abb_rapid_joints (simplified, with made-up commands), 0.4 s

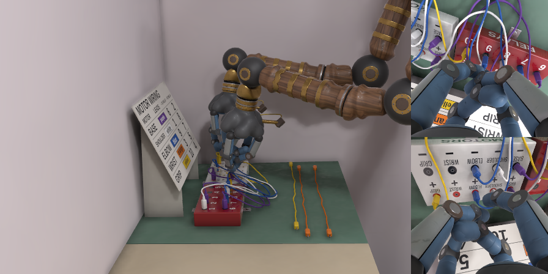R joints -11 17 19 87 6 -94 -52, 708 -225 119, 18 18 -97, 68 69 26, 0, tips 0 8 165, 20 0 179, 0 -25 113, -20 0 178. L joints -12 15 -16 89 4 -89 1, 654 -32 118, 22 -12 -97, -86 45 -25, 0, tips 0 -17 150, 3 0 172, 0 24 111, -12 1 176. Torso joints 603. Base. Camera 522 1474 600, 14 -96 -25, -99 -12 -6
T_ROB_R: MoveAbsJ [-11.4,16.6,19.1,87.1,6.5,-93.6,-51.6], v10, fine, tool0;
T_ROB_R: g_MoveTo 0.0;
T_ROB_R: Set_thumb [0.0,8.2,165.4];
T_ROB_R: Set_index [20.1,-0.2,178.7];
T_ROB_R: Set_middle [0.0,-25.3,112.6];
T_ROB_R: Set_ring [-20.0,-0.4,178.5];
T_ROB_L: MoveAbsJ [-12.3,14.6,-16.1,89.5,3.7,-88.7,1.3], v10, fine, tool0;
T_ROB_L: g_MoveTo 0.0;
T_ROB_L: Set_thumb [0.0,-17.5,150.2];
T_ROB_L: Set_index [3.0,0.2,172.4];
T_ROB_L: Set_middle [0.0,24.1,110.6];
T_ROB_L: Set_ring [-12.1,0.9,176.4];
Set_torso [603.0];
Set_base [0.0,0.0,0.0];

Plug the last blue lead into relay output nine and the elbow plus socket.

T_ROB_R: Set_thumb [0.0,9.3,164.6];
T_ROB_R: Set_index [19.7,0.6,178.9];
T_ROB_R: Set_middle [0.0,-25.6,113.5];
T_ROB_R: Set_ring [-20.2,-0.3,178.5];
T_ROB_L: MoveAbsJ [-11.3,14.2,-15.8,90.2,4.6,-88.7,-2.0], v30, fine, tool0;
T_ROB_L: g_MoveTo 0.5;
T_ROB_L: Set_thumb [0.0,-20.9,145.6];
T_ROB_L: Set_index [-2.3,0.0,168.7];
T_ROB_L: Set_middle [0.0,25.7,112.9];
T_ROB_L: Set_ring [-7.4,0.6,173.9];
Set_base [0.0,0.1,0.0];
